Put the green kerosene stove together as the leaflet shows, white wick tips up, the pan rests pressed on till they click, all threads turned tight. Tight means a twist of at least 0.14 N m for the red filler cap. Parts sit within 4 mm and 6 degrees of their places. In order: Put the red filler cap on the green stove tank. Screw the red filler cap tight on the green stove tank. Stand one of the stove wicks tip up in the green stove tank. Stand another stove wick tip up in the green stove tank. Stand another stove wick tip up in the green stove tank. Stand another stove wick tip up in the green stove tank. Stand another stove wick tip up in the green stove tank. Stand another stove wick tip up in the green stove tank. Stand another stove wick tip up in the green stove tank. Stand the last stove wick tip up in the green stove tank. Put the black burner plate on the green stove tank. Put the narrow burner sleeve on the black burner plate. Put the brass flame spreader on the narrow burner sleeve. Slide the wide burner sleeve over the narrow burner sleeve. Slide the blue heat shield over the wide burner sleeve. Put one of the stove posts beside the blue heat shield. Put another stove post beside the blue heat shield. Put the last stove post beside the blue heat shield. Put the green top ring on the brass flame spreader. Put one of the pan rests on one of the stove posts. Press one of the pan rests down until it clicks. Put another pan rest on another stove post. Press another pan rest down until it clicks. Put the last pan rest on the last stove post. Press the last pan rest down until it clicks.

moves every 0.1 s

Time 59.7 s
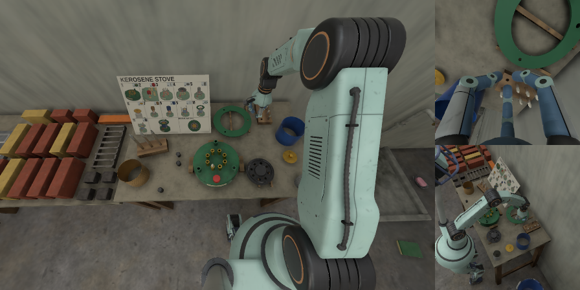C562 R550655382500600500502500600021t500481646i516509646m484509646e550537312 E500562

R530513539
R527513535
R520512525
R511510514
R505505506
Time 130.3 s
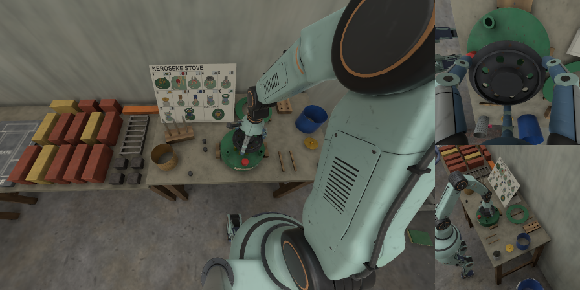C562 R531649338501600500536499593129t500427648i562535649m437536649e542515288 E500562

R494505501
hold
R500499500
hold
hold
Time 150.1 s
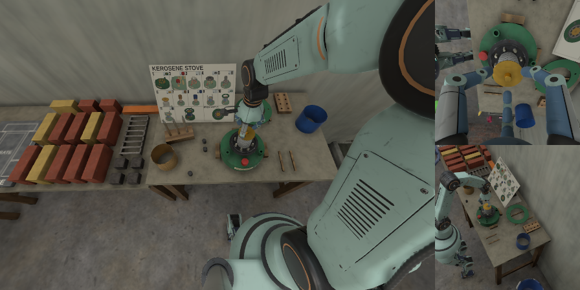C562 R525627338503600500536499593066t500458647i535520647m465520647e543508274 E500562

R452495494t500471500i527515500m473516500
R447504493i517510499m483510499
R447508493500500501500
R448511493
R448513493
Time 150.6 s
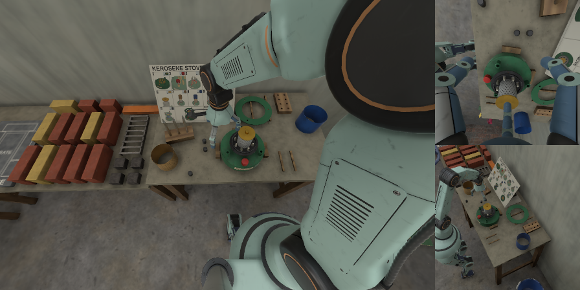C562 R498628334503600500536499593125t500429647i561535647m439535647e533510277 E500562

R449515493500500502500
R448516493
R450516494
R449517493
R450518493
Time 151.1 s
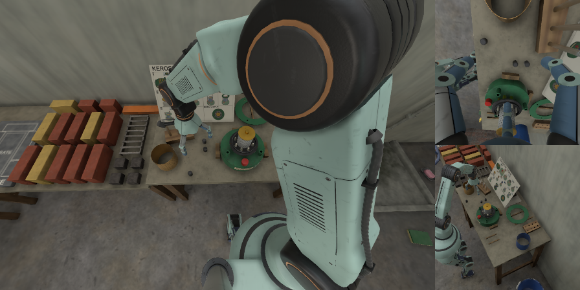C562 R473636331502600500536500593126t500429647i561535647m439535647e517519283 E500562

R450520493500500502500
R450521494
R451521494
R453522494
R460522494501500502500
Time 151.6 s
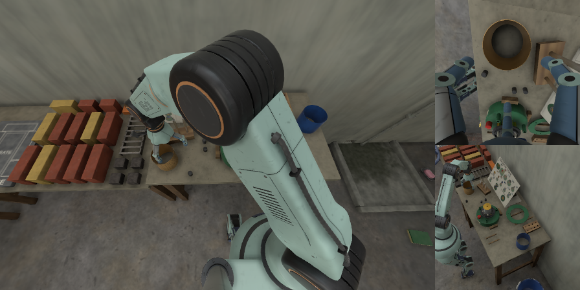C562 R443648327501600500536500593126t500429647i561535647m439535647e499532286 E500562

R472518496
R484513498
R493507499
hold
hold
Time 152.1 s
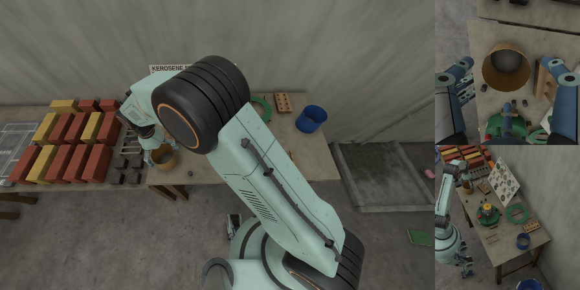C562 R435654326499600500536500593126t500429647i561535647m439535647e493538287 E500562

hold
hold
R501504499
R501508498
R500515499
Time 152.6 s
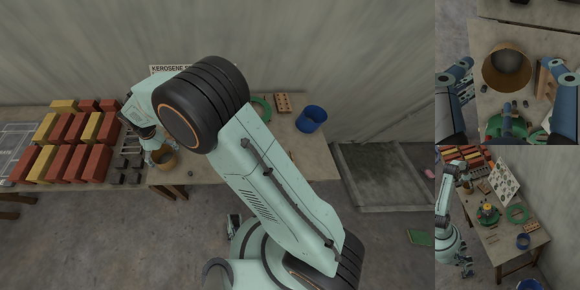C562 R435655325499600500536500593126t500429647i561535647m439535647e493539287 E500562

R499519500t500508500i495497500m505497500
R500517500t500514500i490494500m510494500
R500512500i490494500m510494500
R500506500i491495500m509495500
Rt500491500i496498500m504498500
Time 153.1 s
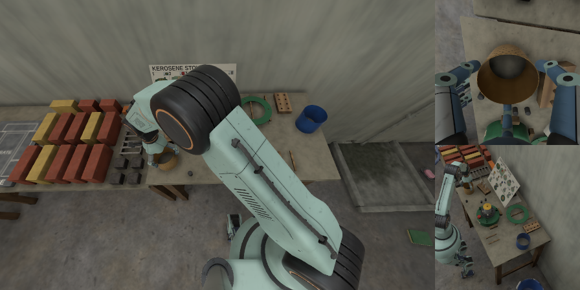C562 R435663325499600500536500593104t500441647i552530647m448530646e491543289 E500562

Rt500495500i496498500m505497500
R500500500499499499500t500504501i487493500m514492500
Rt500516501i478488499m522488499
R500500500500500500500t500516500i477487498m523488498
Ri477488498m523489498
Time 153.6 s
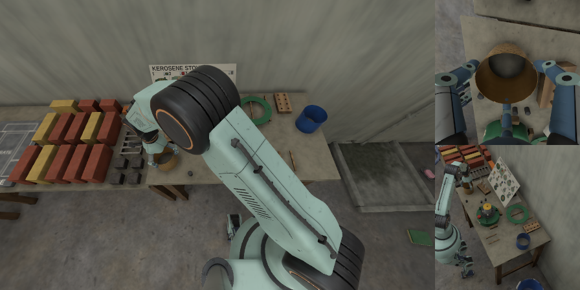C562 R435663325500600500535500594101t500439647i551528647m450527647e491543289 E500562

hold
R500499500t500513500
R500493500i477489498
R502485500
R510475501
R521466503
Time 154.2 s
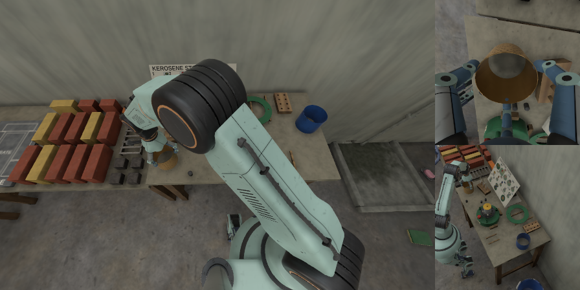C562 R437657325500600500535500594101t500439647i551528647m451527647e494539287 E500562

R531463504
R537464505
R541465506
R542467507
R544468507
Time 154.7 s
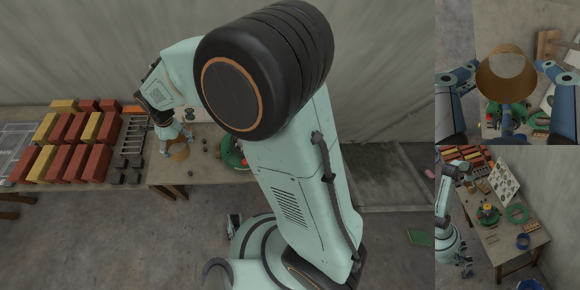C562 R457638328499600500535500594101t500439647i551528647m451527647e511522283 E500562

R544469506
R545469506
R545471507
R545473507
R546473507
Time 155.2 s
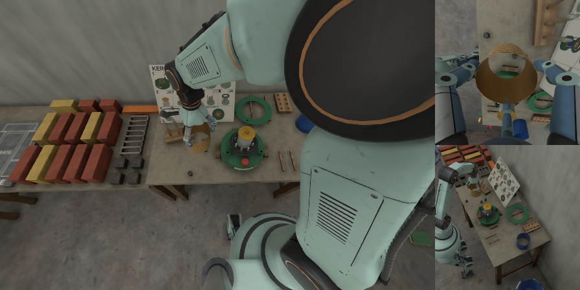C562 R481622332499600500535500594101t500439647i551528647m451527647e528511276 E500562

R547474507
R548475508
R548477507
R549479507i476490498
R549483507
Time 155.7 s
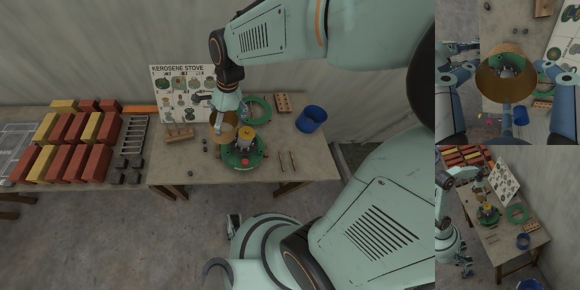C562 R507609336499600500535500594101t500439647i551528647m451527647e542505266 E500562

R550487508
R547497508
R541510507
R524527505
R509540503
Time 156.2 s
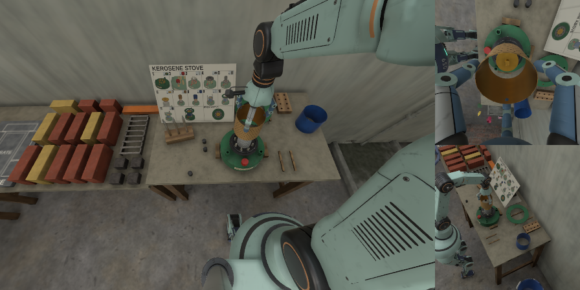C562 R529611339499600500535501594101t500439647i550528647m450527647e546504266 E500562

R502546501
R500544500501500499500
R500533500
R500521500
R500510500
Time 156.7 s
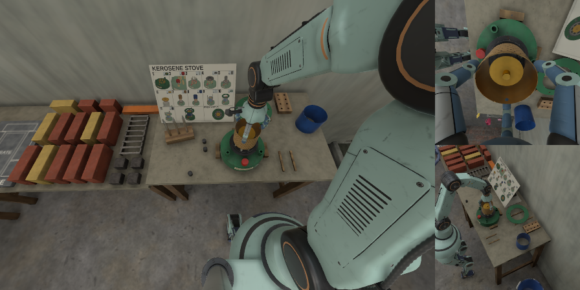C562 R530631339500600500535500594101t500439647i550528647m450527647e544509277 E500562

hold
hold
hold
R500503500
R500507499500500501500
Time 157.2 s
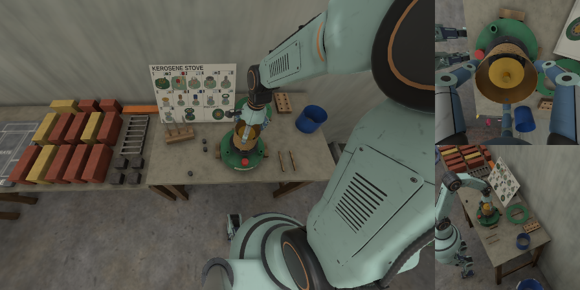C562 R530633339500600500535500594101t500439647i550528647m450527647e544509278 E500562

R500509499m523490498
R500509500
R500509500
R500507500
R500504500
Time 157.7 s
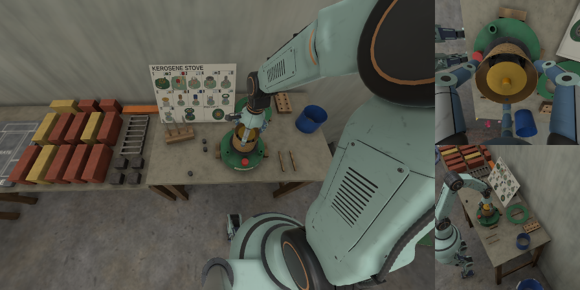C562 R530637339499600500535500594101t500439647i550528647m450527647e544511281 E500562

hold
hold
R500501500t500507501i488495500m512495500
Rt500499500i500500501m500500501
R501501500t500498500i502501500m498501500
Rt500496500i503502500m497502500
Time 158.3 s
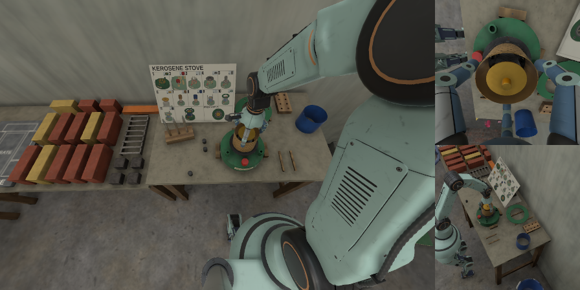C562 R530638339500600500535500594105t500437647i552529647m449528647e544511281 E500562

R500501500t500491500i508505500m490506500
Ri509506500m491506500
Rt500496499i506504499
hold
R500499500
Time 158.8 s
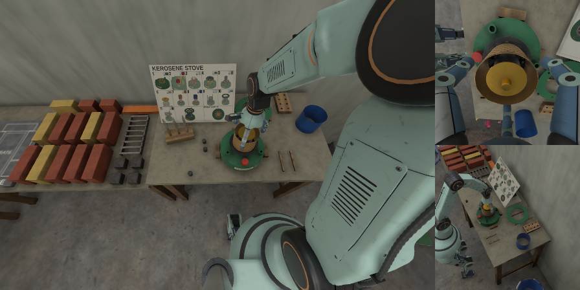C562 R530638339499600500535500594123t500430647i560534647m440534647e544511281 E500562

R500493500m500501500
R501486500t500496500i504503500m496503499
R505480502t500490500i508505500m492506499
R513479505m492505500
R527485512t500495500
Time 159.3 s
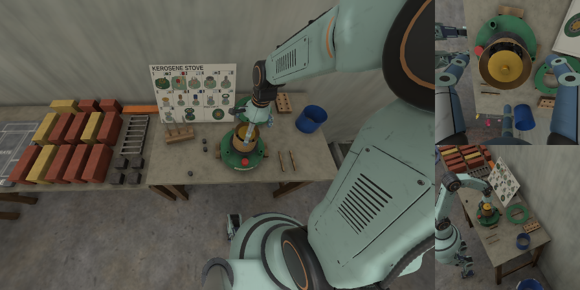C562 R533630340499600501535500594140t500422647i568539646m433539646e545508277 E500562

R540493518
R547500522
R549504521
R549506521
R549508521
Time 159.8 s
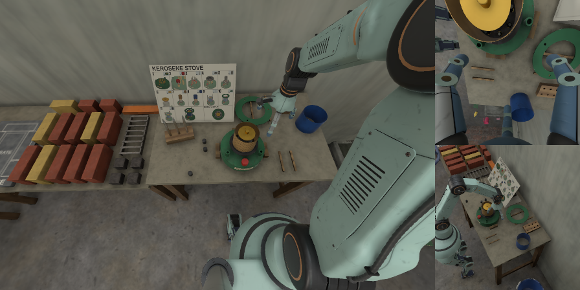C562 R557630351499600500535500594142t500420647i569539646m431540647e553512283 E500562

R547509521
R548510521
R548511521
R547512521
R547513521
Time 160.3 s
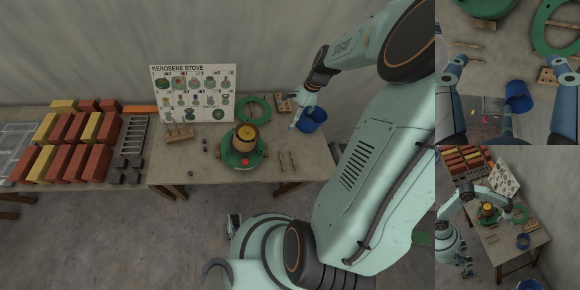C562 R586636363499600500535501594142t500420647i569539646m431540647e564521295 E500562

R547513521
R547513521
R546514520
R546515520
R547516521501501498500
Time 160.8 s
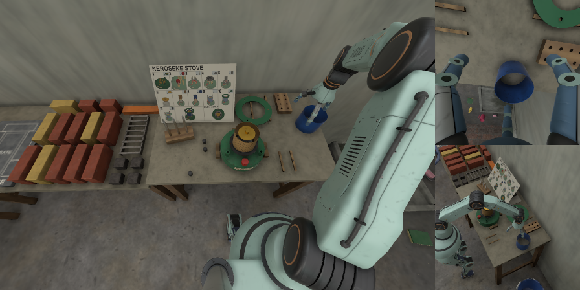C562 R609643373499600500535501594142t500420647i569539646m431540647e578535306 E500562

R544517520
R539517517
R528515512
R515511507
R506506503
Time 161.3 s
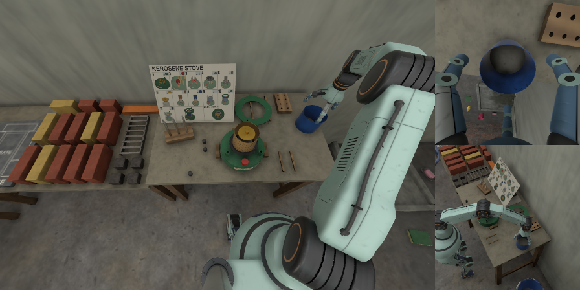C562 R627651381500600500536500593142t500420647i569539646m431540647e588551312 E500562

hold
hold
hold
R500504501
R500509501
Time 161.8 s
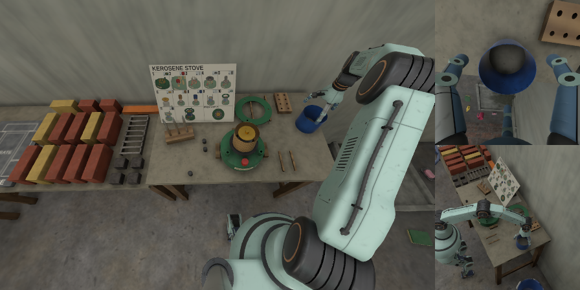C562 R627653381501600500536499593142t500420647i569539646m431540647e588551312 E500562

R500517500500499500500
R500521500t500506500i494497501m505497500
R500519500t500513500i489494501m510494500
R501512500i489494500m510494500
R500506500t500508500i492495500m508495500
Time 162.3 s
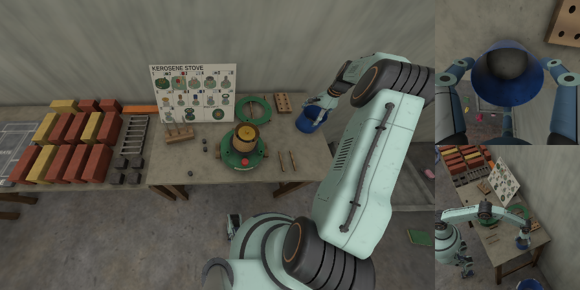C562 R627661381500600500535499594121t500432647i559534647m441534647e589556314 E500562

Rt500500501i501500499m503498499
Rt500497501i495497501m504498501
Rt500507502i483490502m515491502
Rt500518502i472484500m527485501
Rt500521502i469483499m530483499
Rm530484499
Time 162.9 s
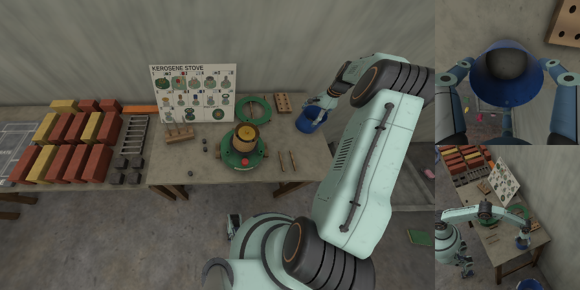C562 R627661381501600501535499594117t500431648i557532647m443532647e589556314 E500562

hold
R500499500t500520501
R500494500
R499487499
R491478496
R481470492
R470467487
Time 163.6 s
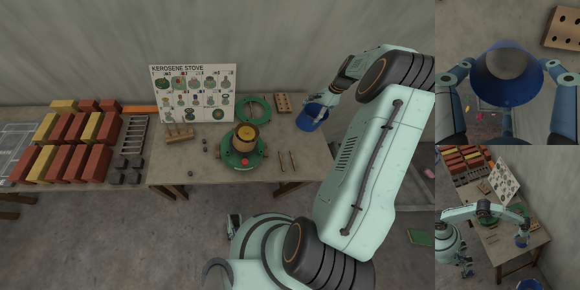C562 R623653379501600501535499594117t500432648i557532647m443532647e586548311 E500562

R464466484
R461467483
R461469483499500501500
R460470482
R460471482
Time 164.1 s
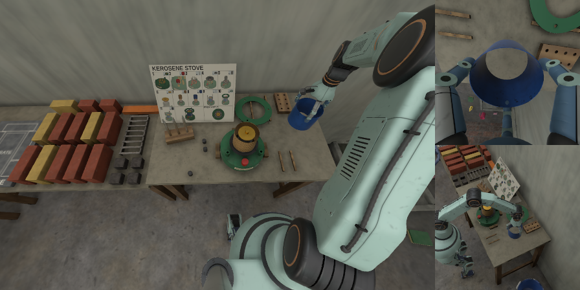C562 R602636370501600501535499594117t500432648i557532647m443532647e573528301 E500562

R458471482
R458472482
R459473482
R458474481
R457474481
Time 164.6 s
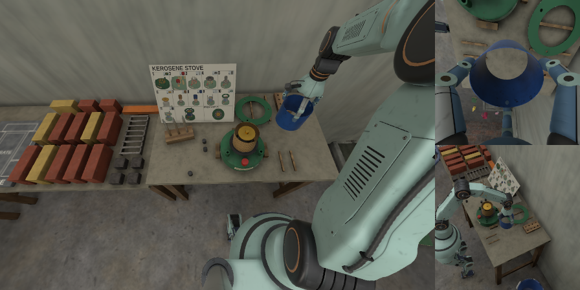C562 R580621361501600501535499594117t500432648i557532647m443532647e560515287 E500562

R457475481m530485499
R458476481
R457477481
R456479482
R455480481
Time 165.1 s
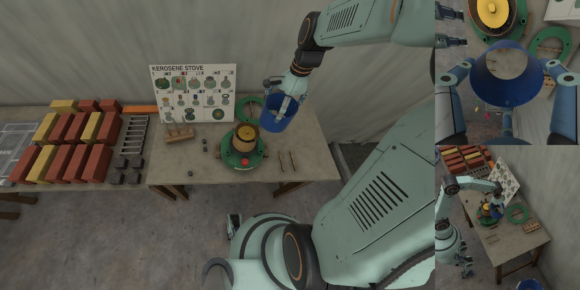C562 R556609350501600501535499594117t500432648i557532647m443532647e552506272 E500562

R455483480
R454487480
R456496481
R462505484
R475512490
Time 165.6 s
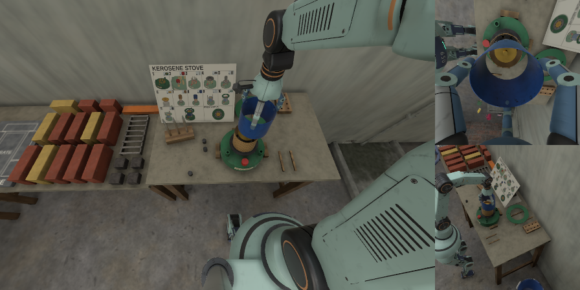C562 R532605340501600501535499593117t500432648i557532647m443532647e548503263 E500562

R490513496
R498508500
hold
R500499500
hold
R500500500
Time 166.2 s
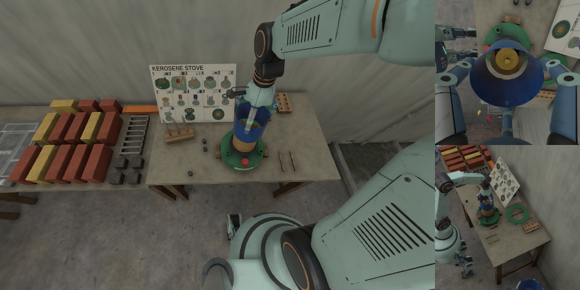C562 R530609339500600500535500594117t500432648i557532647m443532647e547504264 E500562

R500505499
R500511499501500500500
R500520500
R500529500
R500537500
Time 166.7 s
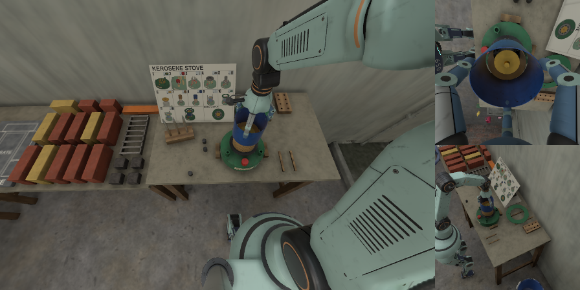C562 R530618339500600501535499594117t500432648i557532647m443532647e546505268 E500562

R500537501
R500528500
R500517500
R500507499
R500501500
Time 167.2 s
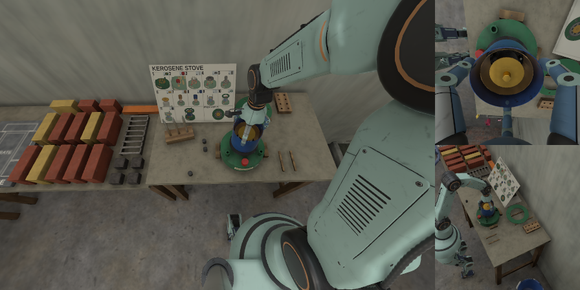C562 R530631339500600501535499594117t500432648i557532647m443532647e544508276 E500562

hold
hold
R500502500
R500505500
R500507500
R500507500
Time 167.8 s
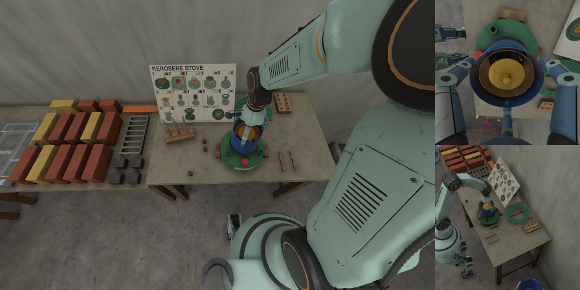C562 R530633339500600501535499594117t500432648i557532647m443532647e544509278 E500562

R500507500
R500505499
R500503499
Ri469485499m531485499
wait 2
R500501500t500510501i484492501m515492501
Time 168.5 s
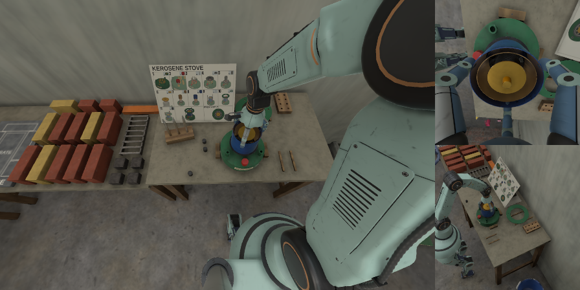C562 R530636339500600501535499594117t500432648i557533647m443533647e544510279 E500562

Rt500499500i500499500m500499500
R500501500t500498500i502501500m498501500
Rt500496500i503502500m497502500
Rt500491499i509505500m491505500
Ri509505500m492505500
Rt500495499i506504500
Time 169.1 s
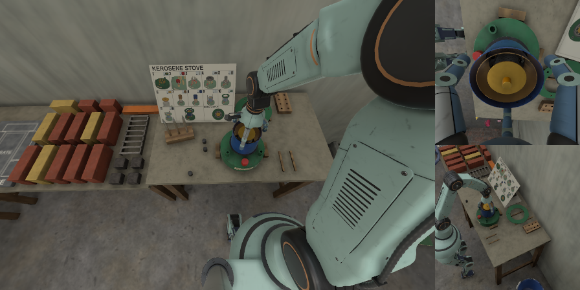C562 R530636339500600501535499594139t500422647i567538647m433538647e544510280 E500562

hold
R500499500
R500493500
R500486500t500507500i495497500m505497500
R496480501500501500500t500514500i490494500m510494500
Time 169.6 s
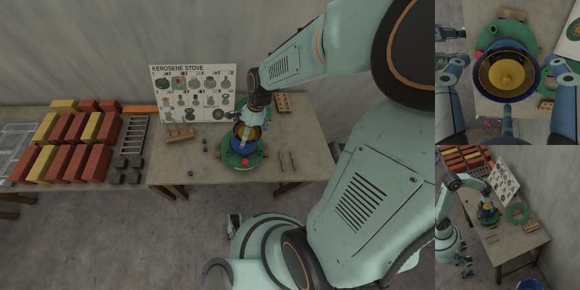C562 R529632339500600501535499593133t500426647i565538647m435537647e544509278 E500562

R491478503500502500500i490494500m510495500
R483483506500504500500t500508500i491495500m509495500
R476490509500504500500t500504500i491495499m509495499
R472495511500504500500t500503500i491494500m509495500
R472497511500505500500t500505500i490494500m510494500
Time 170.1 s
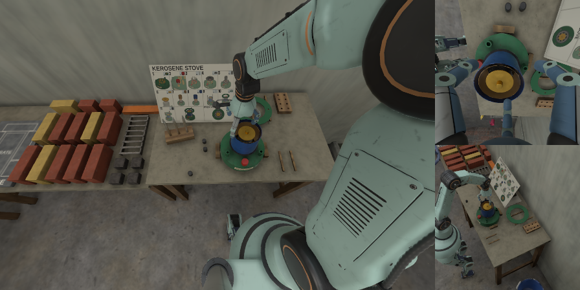C562 R520626343500600502541498591105t500437647i551530646m449530647e541509277 E500562

R472499510499505500500t500507500i489494500m510494500
R471499511500505501500t500508500i490494500m510494500
R471500511500505501500t500508500i490494500m510494500
R472501510500504500500t500508500i490494500m510494500
R471502510500504500500t500508500i489494500m511494500
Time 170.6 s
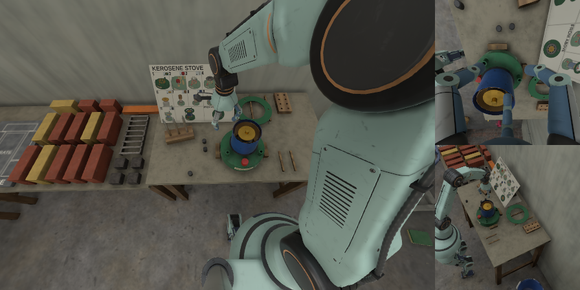C562 R502626349501600501550499587071t500450647i535520647m465520647e535513283 E500562

R472502511500505501500t500511500i489494500m511494500
R472502511500505501500t500512500i489494500m511494500
R472502511500504500500t500512500i489494500m511494500
R471503510500504500500t500512500i495497500m505497500
R472504510500505501500t500512500i495497500m505497500
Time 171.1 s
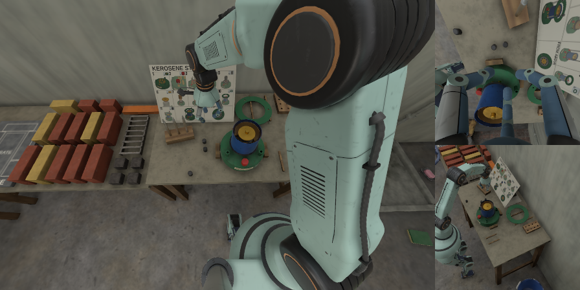C562 R489627354501600500557499582040t500466647i522513647m478513647e526519289 E500562

R473504510501505501500t500512500i497498500
R473504510501504500500t500502499i494497498m506496498
R472504510500504500500t500508497i486492494m514492494
R471505511500505501500t500504499i495497498m505497498
R472506511500505501500t500512497i490494495m510494495
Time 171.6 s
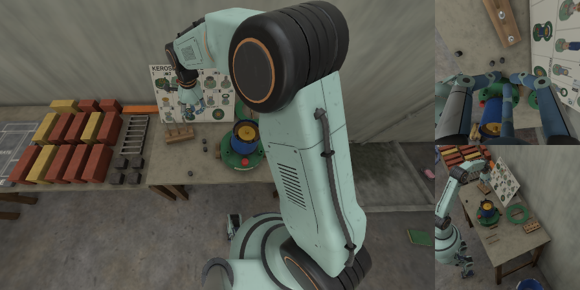C562 R473629360500600501564499577016t500479645i511507643m489507643e518527295 E500562

R473506510500504500500t500500502i507504503m493504503
R473507510500504500500
R474509509500505501500i509505504
R480510507500504501500
R486509505
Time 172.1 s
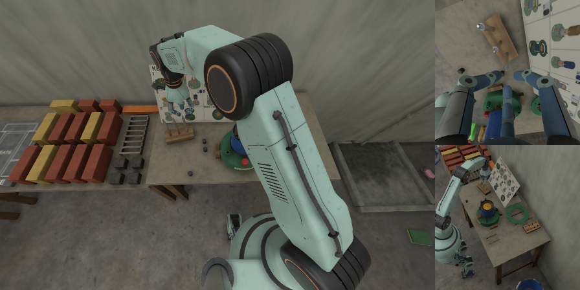C562 R459634365500600500570500571026t500479647i518510646m482510646e509538300 E500562

R493505503501501500500
R498502501
hold
hold
R500505499
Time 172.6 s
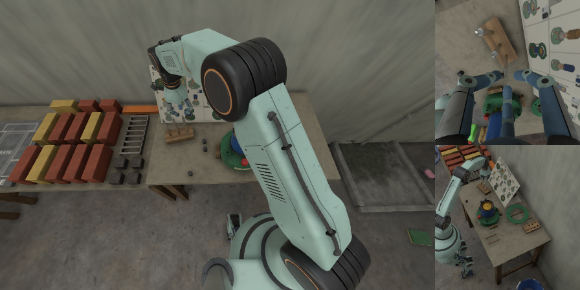C562 R458635365500600501571499571026t500479647i518511647m482510646e508540301 E500562

R500512497499500500500
R500521498
R500527500t500506500i496498500m504498500
R500524500
R500516500t500506500i496497500m504498500
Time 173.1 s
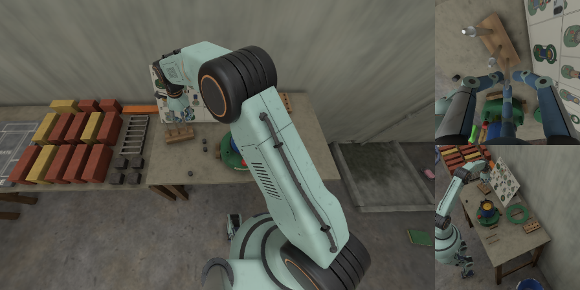C562 R458645364500600500571500571020t500483647i516509647m484509646e506544303 E500562

R500508500t500506500i496497500m504498500
Rt500506500i496497500m504498500
Rt500506500i495498500m504498500
Rt500506500i495498500m504497500
Rt500503498i496498498m504497498
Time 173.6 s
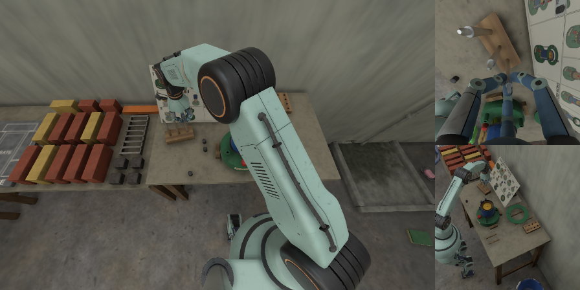C562 R458647365500600500571500571009t500491648i512507648m488507647e506545304 E500562

Rt500509495i488493493m511493493
Rt500514491i481489487m519489487
Rt500516490i480488486m520489486
R500498500
R500492500t500514491
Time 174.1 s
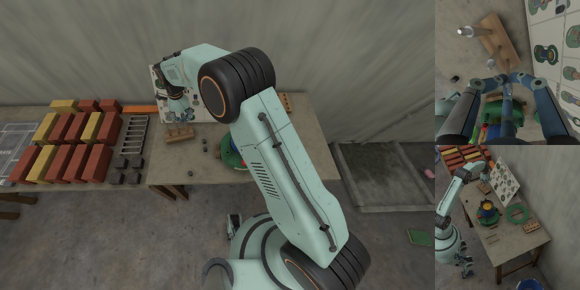C562 R458647365500600500571500571006t500492646i511506646m490506646e506545303 E500562

R501484500i480489487
R501478500t500514492
R504474500
R518476499500501500500
R533479498
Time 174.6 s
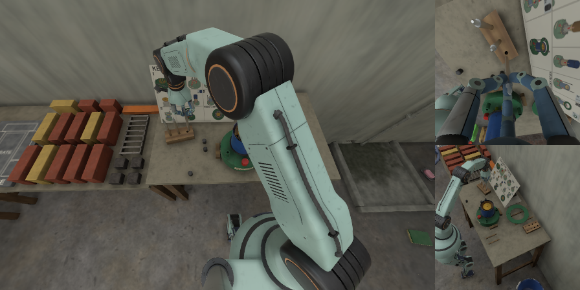C562 R463635364500600500571500570006t500492646i511505646m490506646e510538301 E500562

R545482497500502500500
R552484498
R555485498499501500500
R555486497499502500500
R554488497
